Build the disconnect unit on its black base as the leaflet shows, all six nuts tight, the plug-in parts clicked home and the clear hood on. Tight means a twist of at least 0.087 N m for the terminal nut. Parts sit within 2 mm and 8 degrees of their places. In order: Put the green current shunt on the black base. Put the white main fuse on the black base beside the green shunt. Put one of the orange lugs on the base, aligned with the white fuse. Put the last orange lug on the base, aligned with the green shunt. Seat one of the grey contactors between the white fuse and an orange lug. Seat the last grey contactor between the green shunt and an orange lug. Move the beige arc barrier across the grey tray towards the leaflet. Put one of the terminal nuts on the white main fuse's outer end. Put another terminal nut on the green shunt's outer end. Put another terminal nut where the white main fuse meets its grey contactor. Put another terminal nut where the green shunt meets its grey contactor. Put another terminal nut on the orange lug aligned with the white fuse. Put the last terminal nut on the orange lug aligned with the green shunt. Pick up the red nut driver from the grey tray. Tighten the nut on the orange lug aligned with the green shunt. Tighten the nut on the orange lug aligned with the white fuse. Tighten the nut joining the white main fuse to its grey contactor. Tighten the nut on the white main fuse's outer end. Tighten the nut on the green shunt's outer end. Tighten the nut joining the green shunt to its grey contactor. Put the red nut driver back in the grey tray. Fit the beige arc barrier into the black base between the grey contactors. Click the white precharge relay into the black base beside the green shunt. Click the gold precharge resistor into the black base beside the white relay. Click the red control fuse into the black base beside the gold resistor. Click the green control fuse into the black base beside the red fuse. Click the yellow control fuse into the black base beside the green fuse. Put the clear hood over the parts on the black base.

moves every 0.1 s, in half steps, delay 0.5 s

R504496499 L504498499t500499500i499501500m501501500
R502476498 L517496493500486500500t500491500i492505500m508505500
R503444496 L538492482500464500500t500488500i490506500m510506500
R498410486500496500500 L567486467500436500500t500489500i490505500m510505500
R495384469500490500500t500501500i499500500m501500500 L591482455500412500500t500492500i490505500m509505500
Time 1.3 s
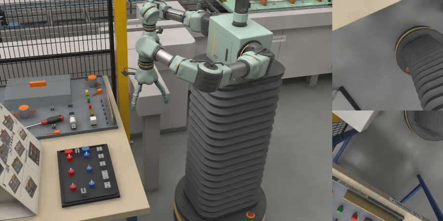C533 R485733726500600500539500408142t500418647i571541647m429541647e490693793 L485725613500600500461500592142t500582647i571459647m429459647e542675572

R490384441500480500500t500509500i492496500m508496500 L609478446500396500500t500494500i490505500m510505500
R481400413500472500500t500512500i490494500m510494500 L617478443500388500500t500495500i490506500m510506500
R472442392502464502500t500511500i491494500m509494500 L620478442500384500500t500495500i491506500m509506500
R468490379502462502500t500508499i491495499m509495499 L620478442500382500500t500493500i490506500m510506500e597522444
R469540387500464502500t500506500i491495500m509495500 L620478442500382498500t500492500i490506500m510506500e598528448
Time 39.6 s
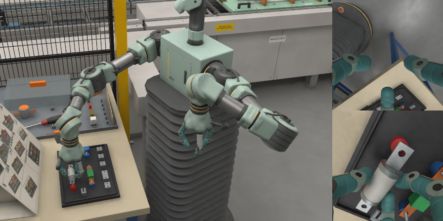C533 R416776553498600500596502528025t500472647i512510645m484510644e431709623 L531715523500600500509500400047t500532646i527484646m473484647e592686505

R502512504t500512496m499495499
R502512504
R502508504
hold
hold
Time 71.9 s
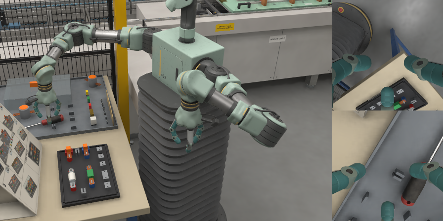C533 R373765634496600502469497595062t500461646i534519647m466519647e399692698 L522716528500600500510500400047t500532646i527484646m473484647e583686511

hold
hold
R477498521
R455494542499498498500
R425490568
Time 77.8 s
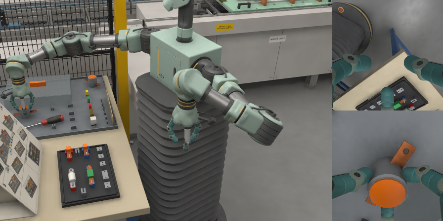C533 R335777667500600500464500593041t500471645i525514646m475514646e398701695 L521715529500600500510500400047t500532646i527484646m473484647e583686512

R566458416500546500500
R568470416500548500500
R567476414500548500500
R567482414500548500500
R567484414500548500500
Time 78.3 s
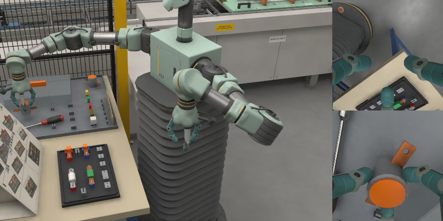C533 R340767660500600500476500597041t500471645i525514646m475514646e398695698 L521715529500600500510500400047t500532646i527484646m473484647e583686512

R568486416500548500500
R566490416500546500500
R559500426500542500500
R551510436499536498500
R535510461
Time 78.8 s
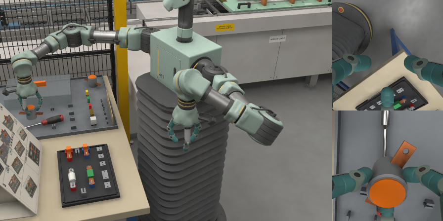C533 R353764643500600500508500600041t500471645i525514646m475514646e398692696 L521715529500600500510500400047t500532646i527484646m473484647e583686512

R519506479
R508500494498504501500
R503496501
Rm528485485
hold
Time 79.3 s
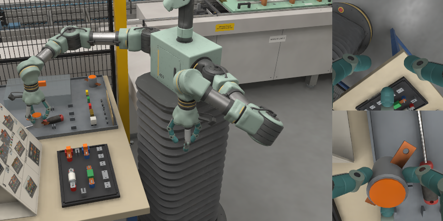C533 R364764628500600500535499594041t500471645i525514646m475514646e398693689 L521715529500600500510500400047t500532646i527484646m473484647e583686512

B500503498
B500513493
B500527485
B500541477
B501551471
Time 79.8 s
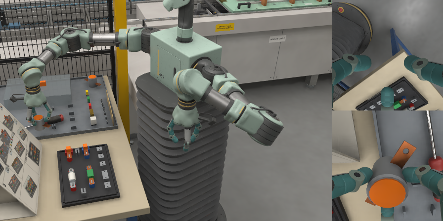C533 R364765627500600500537500593041t500471645i525514646m475514646e398694689 L521715529500600500510500400047t500532646i527484646m473484647e583686512

B501558468
B501561467
B501559467
B502552470
B501541476
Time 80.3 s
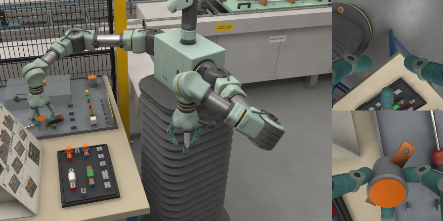C533 R369765627500600499541500591041t500471645i525514646m475514646e404694686 L521715521500600500505500400047t500532646i527484646m473484647e583686503

B500528484
B500513493
hold
hold
hold
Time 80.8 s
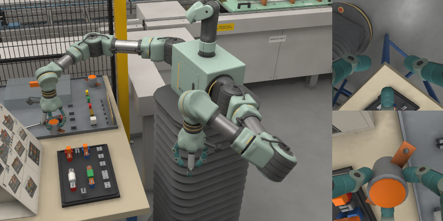C533 R385764618500600500551500586041t500471645i525514646m475514646e427694674 L524716495500600501494501400047t500532646i527484646m473484647e581686469

hold
hold
hold
hold
hold
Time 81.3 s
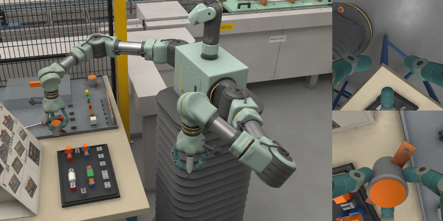C533 R386765619500600499552500585041t500471645i525514646m475514646e430694673 L523715495500600500492500400047t500532646i527484646m473484647e580686466

hold
R512494482500510500500
R524492457500522500500
R539490428500534500500
R546490414500542500500
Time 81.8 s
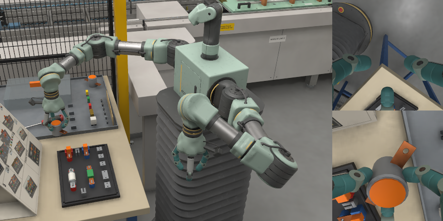C533 R386765618500600500552500585041t500471645i525514646m475514646e430694673 L524716493500600500492500400047t500532646i527484646m473484647e581686466

R550490409500546500500
R550490406500546500500
R550490406500546500500
R550490406500548500500
R550492406500548500500
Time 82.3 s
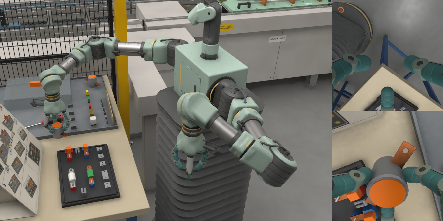C533 R390764609500600500564500577041t500471645i525514646m475514646e429694668 L523715494500600500492500400047t500532646i527484646m473484647e581686466

R552498408500548500500
R550508409498546501500
R546520414498544501500
R534536436498534501500
R522546461500522500500
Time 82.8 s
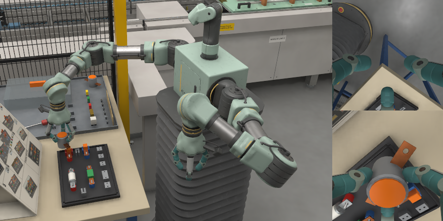C533 R400763591500600500585500553041t500471645i525514646m475514646e428696655 L523715494500600500492500400047t500532646i527484646m473484647e581686466

R512536485
R505522497
Rt500521491i472485484m528486485
R502498503
hold
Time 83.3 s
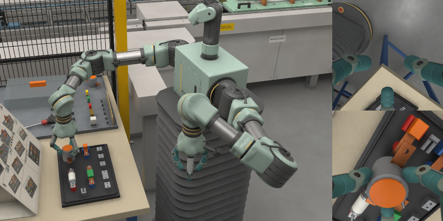C533 R407767576500600500596500529041t500471645i525514646m475514646e428699644 L523716493500600500492500400047t500532646i527484646m473484647e581686466

hold
hold
hold
R501496504
hold
R501496504
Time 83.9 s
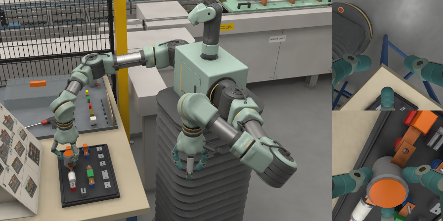C533 R408772574500600500596500527041t500471645i525514646m475514646e429703641 L523715493500600500492500400047t500532646i527484646m473484647e581686466

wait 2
R501496502
hold
R502498499499502503500
R503502501
R503506501
R502508503500500500500
R501510502
R501510502
R501510502
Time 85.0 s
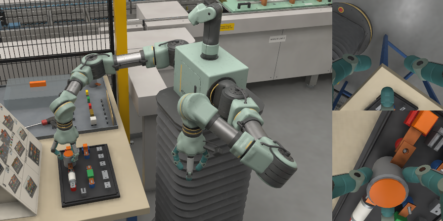C533 R408772574499600500597501526041t500471645i525514646m475514646e429703641 L523715493500600500492500400047t500532646i527484646m473484647e581686466

R502508503
R502506503
hold
hold
R502502503t500516494i478489489m522488490
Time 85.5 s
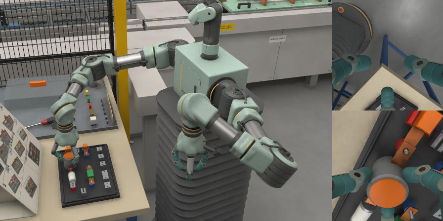C533 R408775574499600500597501526041t500471645i525514646m475515646e429705641 L523715493500600500492500400047t500532646i527484646m473484647e581686466

Rt500506498i492496497m508496497
Rt500499500i501500500m499500500
Rt500498500i501501500m498501500
Rt500497500i502501500m498501500
hold
Ri501501500m499501500
Rt500501500
R502492503t500500501i501501500m498501500
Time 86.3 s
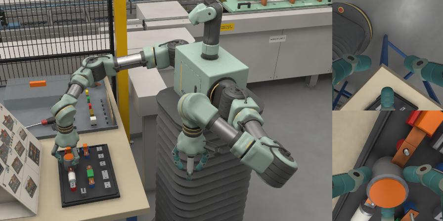C533 R408776574499600500597501526044t500470646i526515646m474515646e430705641 L524715493500600500492500400047t500532646i527484646m473484647e581686466

R501466504t500499500i502501500
R501438512t500498500
R500418543500502500500
R501416581500504500500t500495501i504503501m496502501
R501434620500508500500i504503501
R501458641499508498500
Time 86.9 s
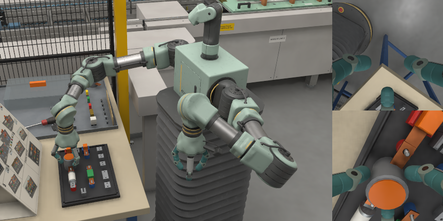C533 R408776574499600500597501526049t500467646i528516646m471517646e429705641 L523715493500600500492500400047t500532646i527484646m473484647e581686466

R498478653499510498500t500498500i502501500m498501500
R498492655499508498500
R499496654500508500500
R499498654502508499500
R501498656502508499500
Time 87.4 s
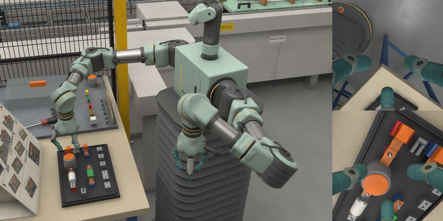C533 R408762586498600500597502524059t500462647i532519647m468518647e428696657 L524715493500600500492500400047t500532646i527484646m473484647e581686466

R501498656502510499500
R501498656500508500500
R501498656500508500500
R501498656500508500500
R499498654502508499500
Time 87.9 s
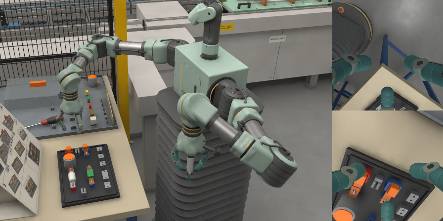C533 R407761616499600500598501518062t500461647i534520647m466519647e433695685 L523715494500600500492500400047t500532646i527484646m473484647e581686466

R501498653502510499500
R501496653502510499500
R501496653500510500500
R501498656500508500500
R501498656500508500500
